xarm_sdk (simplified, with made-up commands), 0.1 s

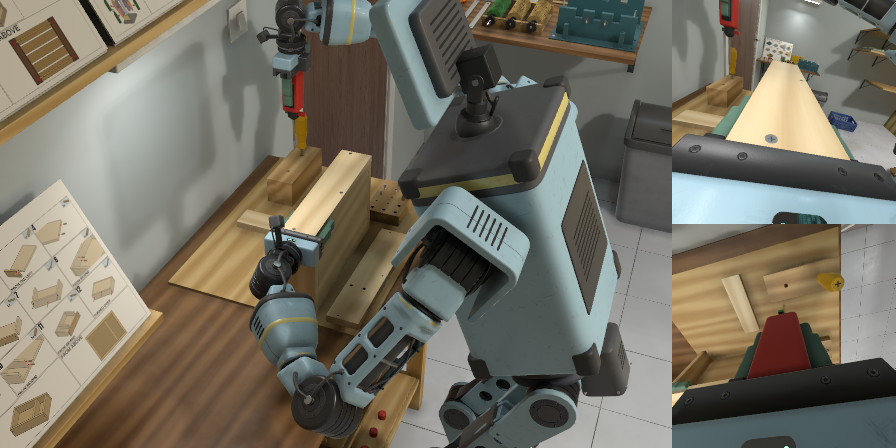R 612 -319 305, 0 0 -100, -2 -100 0, 42. L 424 7 197, 0 -100 0, -100 0 -1, 75. Base. Camera -193 1407 1281, 30 -76 -58, -93 -37 0
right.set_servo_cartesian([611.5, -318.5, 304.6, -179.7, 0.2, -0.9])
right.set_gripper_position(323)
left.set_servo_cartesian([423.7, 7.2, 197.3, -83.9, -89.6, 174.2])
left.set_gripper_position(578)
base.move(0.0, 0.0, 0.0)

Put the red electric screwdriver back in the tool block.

right.set_servo_cartesian([632.7, -327.4, 269.6, -179.8, -0.1, -1.1])
right.set_gripper_position(247)
left.set_servo_cartesian([424.4, 7.2, 197.0, -74.9, -89.5, 165.8])
left.set_gripper_position(501)
